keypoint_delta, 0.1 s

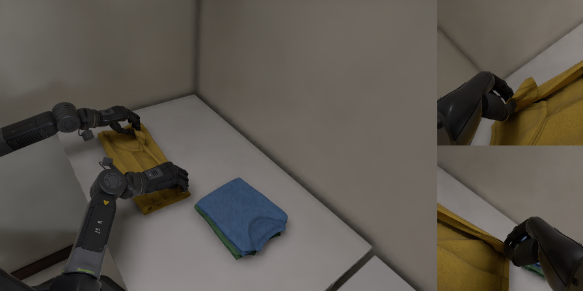R -73 639 577, 43 85 30, 70 -52 49, 1, tips 15 42 122, 21 58 125, 4 58 124, -12 54 122, -27 56 109. L -248 626 803, 43 85 29, -69 52 -49, 2, tips 15 -42 123, 21 -59 125, 4 -59 124, -12 -55 122, -28 -57 109. Base. Camera 682, 5 64 77, 100 -8 0

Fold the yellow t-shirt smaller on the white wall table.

R498504498504498502498503498t501504499i499495498m500500499r500500499l500501500 L496509497504497503498501499t501496499i500504499m500500499r500500500l500500500
